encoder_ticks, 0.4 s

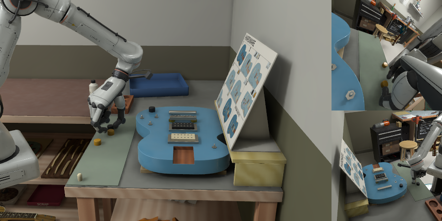R joints 6 20 106 -46 108 129, 447 -104 14, 1 0 -100, -97 -24 -1, 16, tips 24 40 154, 24 93 156, 9 62 105, -14 57 94, -30 55 85. Torso joints 429. Base. Camera -5 -1145 512, 52 78 -35, 83 -56 0
2115,2273,3255,1523,3280,3521,16,24,40,154,24,93,156,9,62,105,-14,57,94,-30,55,85,429,0,0,2048

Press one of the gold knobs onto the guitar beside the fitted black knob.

2115,2284,3262,1534,3256,3536,9,24,45,154,24,88,156,9,62,105,-14,57,93,-30,55,85,430,0,0,2048
